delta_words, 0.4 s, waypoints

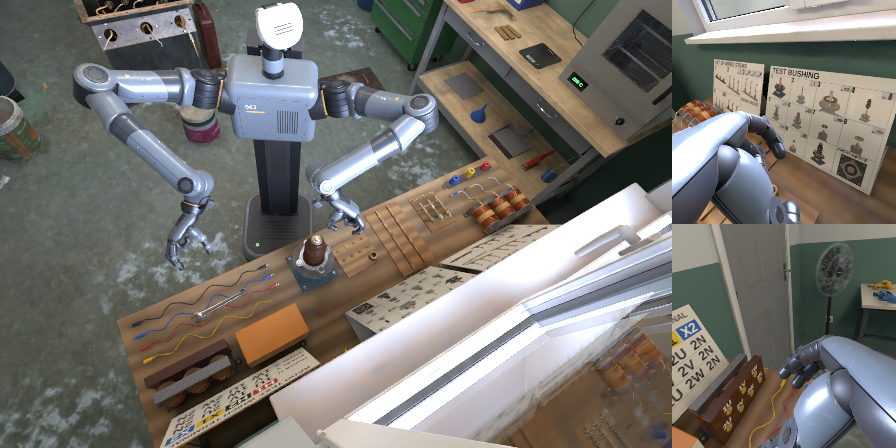R -294 1019 399, 36 77 -54, -83 0 -55, 72, tips 17 2 124, 28 91 125, 6 91 124, -13 40 66. L 158 1034 518, -1 92 -40, -100 1 6, 28, tips 17 -16 109, 27 -77 110, 6 -44 74, -13 -40 67. Base. Camera 1344, 11 88 46, 99 -12 0

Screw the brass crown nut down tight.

R right 0 open 1t500500500i500500500m500500500r500500500 L right 63 down 14 away 8 tipnear 9 ccw 13 tipright 1 open 18t500512514i501489513m500500500r500500500 B500500500
